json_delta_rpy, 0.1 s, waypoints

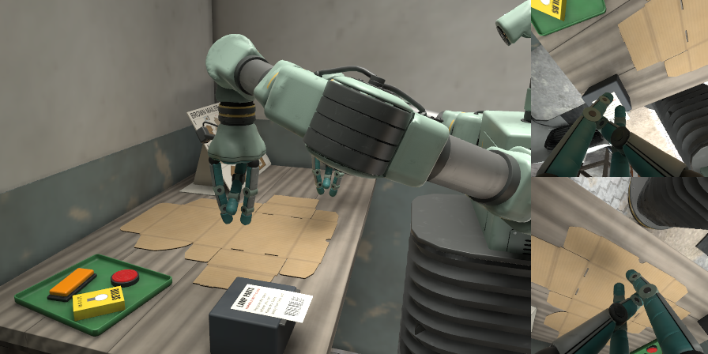R 432 -149 945, 1 0 -100, 0 100 0, 30, tips 0 34 130, 13 13 155, -15 8 155. L 519 253 1018, 1 0 -100, 6 -100 0, 30, tips 0 -34 130, 13 -12 155, -15 -8 156. Base. Camera 260 904 1286, 29 -91 -29, -95 -31 0

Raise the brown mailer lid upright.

{"right": {"position": {"x": 37.7, "y": -28.9, "z": -11.2}, "rotation": {"roll": -0.1, "pitch": 0.5, "yaw": -0.1}, "thumb": {"thumb_x": 0.0, "thumb_y": 0.2, "thumb_z": 0.3}, "index": {"index_x": -0.4, "index_y": 0.1, "index_z": 0.2}, "middle": {"middle_x": 0.7, "middle_y": -0.6, "middle_z": -0.2}}, "left": {"position": {"x": 24.1, "y": -17.4, "z": -22.3}, "rotation": {"roll": -1.9, "pitch": -3.1, "yaw": 27.3}, "thumb": {"thumb_x": 0.0, "thumb_y": 0.6, "thumb_z": -0.3}, "index": {"index_x": 0.1, "index_y": -0.2, "index_z": -0.3}, "middle": {"middle_x": -0.2, "middle_y": 0.0, "middle_z": -0.2}}, "base": {"forward": 0.5, "left": 0.4, "turn_left": 0.0}}
